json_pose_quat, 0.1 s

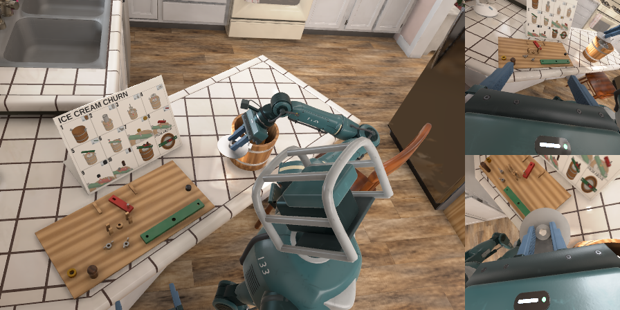R 270 -404 261, 56 25 -79, 40 -92 0, 29. L 357 166 298, 44 -78 -45, -84 -53 10, 110. Base. Camera 227 438 1150, 3 -66 -75, -97 -21 15
{"right": {"position": [0.270, -0.404, 0.261], "rotation": [0.066, -0.926, -0.195, -0.316], "gripper": 0.029}, "left": {"position": [0.357, 0.166, 0.298], "rotation": [0.287, 0.759, -0.389, 0.437], "gripper": 0.110}, "base": [0.000, 0.000, 0.000]}

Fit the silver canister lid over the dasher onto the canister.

{"right": {"position": [0.227, -0.438, 0.279], "rotation": [0.067, -0.926, -0.195, -0.315], "gripper": 0.000}}
